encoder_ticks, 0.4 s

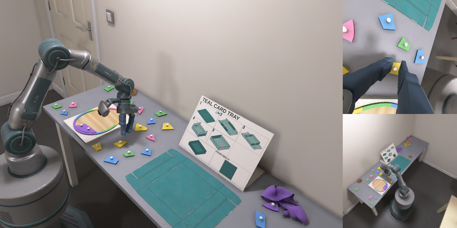R joints 33 27 106 -23 63 -91, 374 -328 838, -38 -16 -91, -88 36 30, 18. Torso joints 21. Base. Camera -595 -959 1768, 76 29 -57, 39 -92 5
2427,2353,3254,1789,2763,1017,18,21,0,0,2048

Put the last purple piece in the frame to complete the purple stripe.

2435,2357,3255,1712,2727,979,18,21,0,0,2048
